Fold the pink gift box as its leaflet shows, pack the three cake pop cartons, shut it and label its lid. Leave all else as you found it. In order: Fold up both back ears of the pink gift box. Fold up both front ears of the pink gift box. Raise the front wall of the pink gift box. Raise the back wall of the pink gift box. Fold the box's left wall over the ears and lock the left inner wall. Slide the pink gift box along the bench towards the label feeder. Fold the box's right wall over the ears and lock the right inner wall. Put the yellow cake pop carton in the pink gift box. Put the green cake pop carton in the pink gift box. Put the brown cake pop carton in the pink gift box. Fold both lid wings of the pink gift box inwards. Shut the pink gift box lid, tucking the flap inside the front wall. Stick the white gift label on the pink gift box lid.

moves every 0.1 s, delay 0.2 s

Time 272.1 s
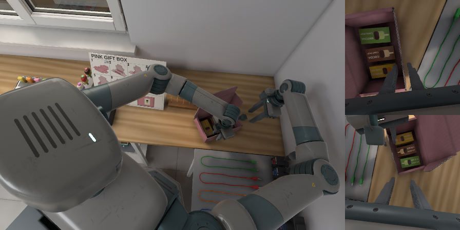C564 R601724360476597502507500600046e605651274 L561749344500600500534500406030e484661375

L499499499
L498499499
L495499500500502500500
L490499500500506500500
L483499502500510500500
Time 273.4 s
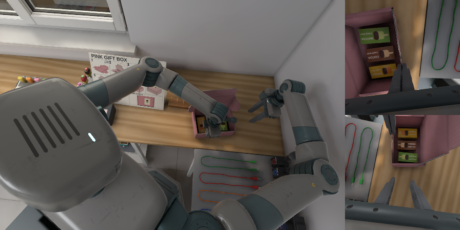C564 R601724360476597502507500600046e605651274 L548749347500600500504500400002e474660385

L494499501500503500500
hold
hold
hold
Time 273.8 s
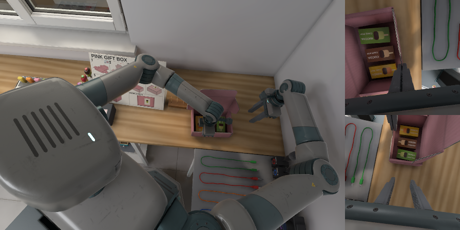C564 R601724360476597502507500600046e605651274 L544749348500600500494500400002e471660387

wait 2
R494500518500499502500
R490502537500499505500
R486503551500499507500
R485504552500500508500
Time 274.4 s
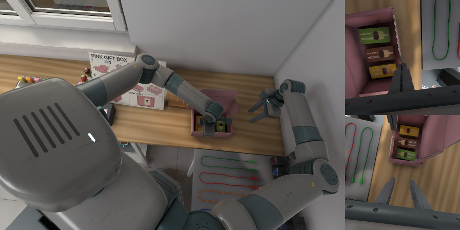C564 R601724361475597502507500600046e605651276 L543749348500600500494500400002e471660387

R481502534501500510500
R477501513501500512500
R474501498501500514500
R472501493501500515500
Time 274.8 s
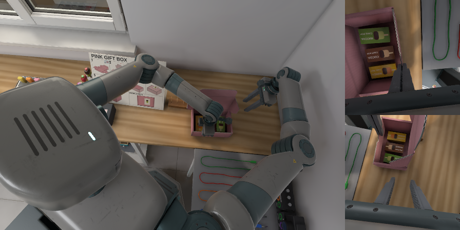C564 R597725378465594502506501600046e594651296 L543749348500600500494500400002e471660387

R470501494501500516500
R470501497501500515500
R471501500501500511500
R473500501 L499499500
